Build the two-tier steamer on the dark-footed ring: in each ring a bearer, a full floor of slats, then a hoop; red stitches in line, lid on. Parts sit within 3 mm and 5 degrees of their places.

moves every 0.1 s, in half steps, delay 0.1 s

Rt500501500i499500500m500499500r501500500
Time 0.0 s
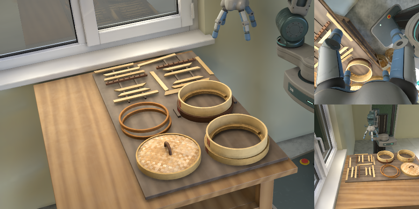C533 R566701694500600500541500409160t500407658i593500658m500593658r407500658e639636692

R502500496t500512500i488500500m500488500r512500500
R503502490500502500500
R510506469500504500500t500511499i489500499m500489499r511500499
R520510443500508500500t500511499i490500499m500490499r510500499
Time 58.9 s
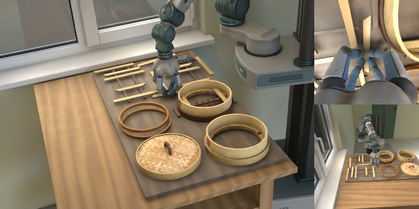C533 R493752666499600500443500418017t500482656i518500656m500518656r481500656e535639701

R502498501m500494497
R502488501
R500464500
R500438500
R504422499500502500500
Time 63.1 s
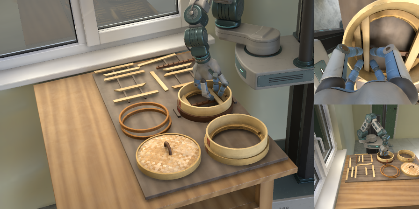C533 R538745646523597507413517547036t500472657i527500657m500527657r473500657e545634690

Ri501500500
Ri499500500
Ri499500500
hold
R498496501
R498488501
R495470503498494501500
R489450511496482501500
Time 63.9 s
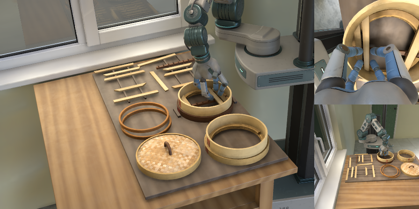C533 R538744646523597507413517547036t500472657i527500658m500528657r472500657e545634690

R482442526494466502500
R476452544493446504500
R474468559491430506500i501500500
R474486567489418507500
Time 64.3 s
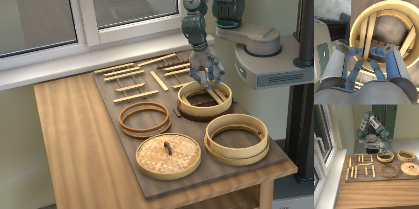C533 R534734651519598508404517524036t500472657i527500658m500528657r472500657e549629698

R474496571488414507500
R472500574488412507500
R474500573488412507500
R474502571488414507500
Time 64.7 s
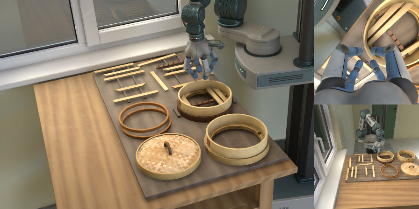C533 R529732666509599507408511463036t500472657i528500658m500528657r472500657e555625710

R476512564489422507500
R482530555491434506500
R486536539495452503500
R491530521497474503500
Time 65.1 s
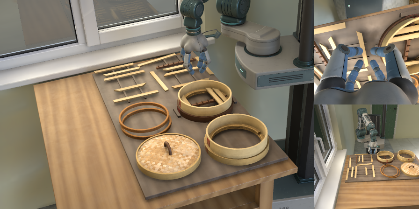C533 R524735679501600501442502418036t500472657i528500658m500528657r472500657e560623719

R496518507499488502500
hold
hold
R500500500
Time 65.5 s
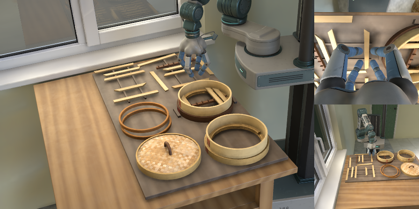C533 R522739682500600500453500412036t500472657i528500658m500528657r472500657e559624719

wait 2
R493504498
R486512495
R484524494
R484536494e475518476
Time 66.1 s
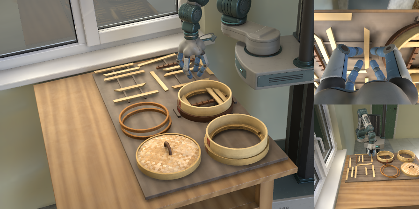C533 R520741682500600500453500412036t500472657i528500658m500528657r472500657e558624718

R491542496
R498540501
R500530500
R500516500
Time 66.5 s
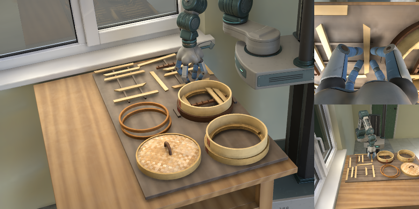C533 R519750681500600500453500412036t500472657i528500658m500528657r472500657e552628713

R500506500
hold
R500500500
hold
Rt500504500i495500500m500495500r504500500
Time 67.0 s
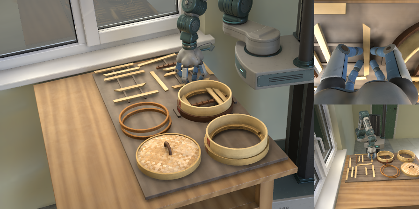C533 R519751681500600500453500412036t500472657i528500658m500528657r472500657e551629712

hold
Rt500504500i495500500m500495500r504500500
Rt500504500i495500500m500495500r505500500
Rt500501500i498500499m500498499r502500499
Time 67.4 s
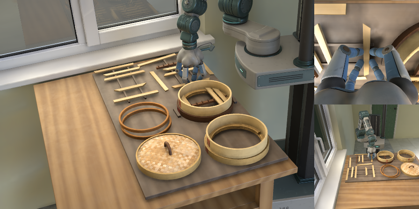C533 R519751681500600500453500412027t500477658i524500658m500523658r476500658e551629712

Rt500503498i494500497m500494497r506500497
Rt500505497i491500495m500491495r509500495
Ri492500497r507500497
Rt500502499i495500498m500495498r504500498
Rt500501500i497500499m500497499r503500499
Rt500501500i496500499m500496499r504500499
R500502500
R500498500i496500498
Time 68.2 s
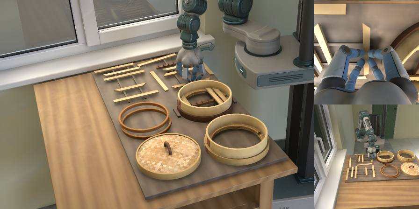C533 R519750681500600500453500412019t500480655i518500655m500518655r481500655e551628712

R499488498500504500500
R501464489498512501500r504500498
R502442475496524501500
R503428456493544504500
